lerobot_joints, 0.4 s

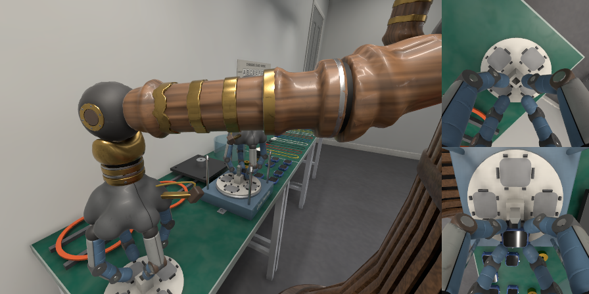R joints -40 -6 10 92 1 -86 75, 434 -45 883, 0 0 -100, 71 -70 0, 44, tips 0 -32 178, 31 0 178, 0 31 178, -32 0 178. L joints 2 -9 18 93 3 -84 -28, 433 393 872, 0 0 -100, -99 14 0, 34, tips 0 27 179, 27 0 179, 0 -27 179, -27 0 179. Torso joints 707. Camera 155 545 1205, 51 -79 -34, -84 -55 1
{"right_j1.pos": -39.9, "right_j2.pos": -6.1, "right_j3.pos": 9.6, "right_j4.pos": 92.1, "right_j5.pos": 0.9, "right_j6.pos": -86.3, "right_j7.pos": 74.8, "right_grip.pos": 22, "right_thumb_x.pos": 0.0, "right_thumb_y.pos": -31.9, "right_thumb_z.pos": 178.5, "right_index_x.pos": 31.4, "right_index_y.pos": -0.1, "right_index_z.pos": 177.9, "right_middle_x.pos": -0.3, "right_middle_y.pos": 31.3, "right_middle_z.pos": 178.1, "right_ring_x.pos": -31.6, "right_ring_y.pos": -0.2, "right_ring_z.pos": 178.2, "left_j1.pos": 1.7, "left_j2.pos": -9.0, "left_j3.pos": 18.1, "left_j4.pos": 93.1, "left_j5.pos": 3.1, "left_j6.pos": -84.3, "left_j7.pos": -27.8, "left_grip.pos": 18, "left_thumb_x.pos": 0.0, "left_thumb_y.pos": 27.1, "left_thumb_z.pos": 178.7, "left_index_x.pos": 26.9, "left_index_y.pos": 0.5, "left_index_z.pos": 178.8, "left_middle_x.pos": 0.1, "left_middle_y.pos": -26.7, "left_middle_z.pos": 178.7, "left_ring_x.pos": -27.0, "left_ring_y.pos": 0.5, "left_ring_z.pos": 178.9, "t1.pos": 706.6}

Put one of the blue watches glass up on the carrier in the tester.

{"right_j1.pos": -39.7, "right_j2.pos": -6.3, "right_j3.pos": 9.5, "right_j4.pos": 90.6, "right_j5.pos": 1.0, "right_j6.pos": -83.9, "right_j7.pos": 74.7, "right_grip.pos": 15, "right_thumb_x.pos": 0.0, "right_thumb_y.pos": -23.0, "right_thumb_z.pos": 174.7, "right_index_x.pos": 20.4, "right_index_y.pos": 1.6, "right_index_z.pos": 172.9, "right_middle_x.pos": 1.7, "right_middle_y.pos": 20.3, "right_middle_z.pos": 173.1, "right_ring_x.pos": -19.5, "right_ring_y.pos": -1.3, "right_ring_z.pos": 173.2, "left_j1.pos": 1.7, "left_j2.pos": -9.0, "left_j3.pos": 18.1, "left_j4.pos": 93.0, "left_j5.pos": 3.0, "left_j6.pos": -84.3, "left_j7.pos": -27.8, "left_grip.pos": 18, "left_thumb_x.pos": 0.0, "left_thumb_y.pos": 27.4, "left_thumb_z.pos": 178.8, "left_index_x.pos": 27.2, "left_index_y.pos": 0.5, "left_index_z.pos": 178.9, "left_middle_x.pos": 0.1, "left_middle_y.pos": -27.1, "left_middle_z.pos": 178.9, "left_ring_x.pos": -26.9, "left_ring_y.pos": 0.4, "left_ring_z.pos": 178.9, "t1.pos": 706.5}
